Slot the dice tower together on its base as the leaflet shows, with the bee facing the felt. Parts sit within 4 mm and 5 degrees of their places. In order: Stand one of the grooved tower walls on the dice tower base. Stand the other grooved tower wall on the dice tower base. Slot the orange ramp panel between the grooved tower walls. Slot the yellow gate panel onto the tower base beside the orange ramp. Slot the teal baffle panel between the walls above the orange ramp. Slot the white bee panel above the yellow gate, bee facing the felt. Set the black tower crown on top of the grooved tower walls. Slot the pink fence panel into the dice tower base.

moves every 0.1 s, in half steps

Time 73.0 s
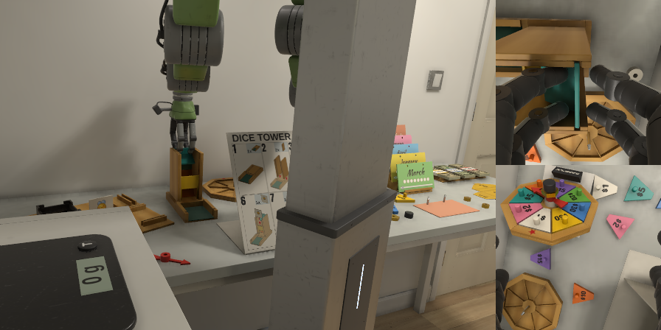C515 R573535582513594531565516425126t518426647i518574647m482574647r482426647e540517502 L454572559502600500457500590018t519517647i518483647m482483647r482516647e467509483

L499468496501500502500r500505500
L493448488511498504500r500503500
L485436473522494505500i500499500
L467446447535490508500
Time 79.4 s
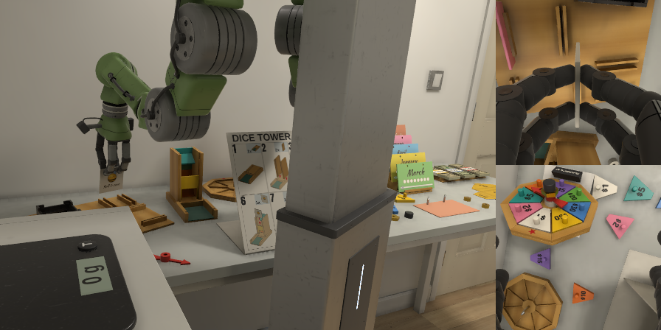C515 R573535582513594531565516425126t518426647i518574647m482574647r482426647e540517502 L418574509486597519435477573000t519506646i518492646m482493647r482507646e471527436

L569430549525512511500
L572436555519512505500
L576442557513514500500
L577446558506514498500
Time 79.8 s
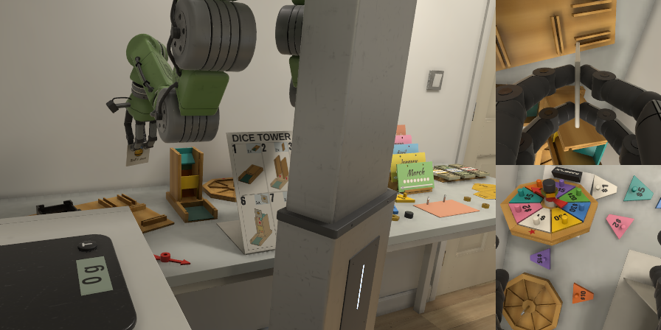C515 R573535582513594531565516425126t518426647i518574647m482574647r482426647e540517502 L433560521483593534444463574000t519506646i518492646m482493647r482507646e474527434

L577448561501514494500
L578454563490514491500
L582462564480514488500
L579474564470514489500
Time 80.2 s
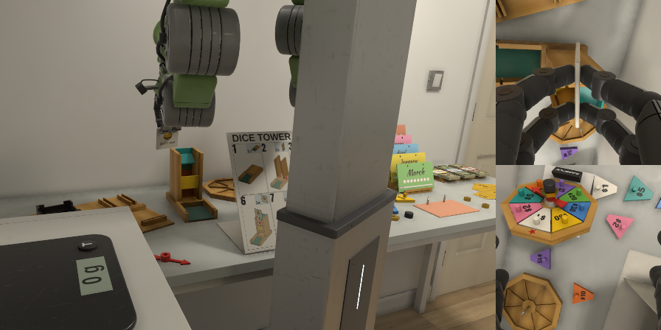C515 R573535582513594531565516425126t518426647i518574647m482574647r482426647e540517502 L450551534491595528450471581000t519506646i518492646m482493647r482507646e473521448

L570490559461514488500
L553504545461512491500
L530514524471508493500
L515518506482504497500
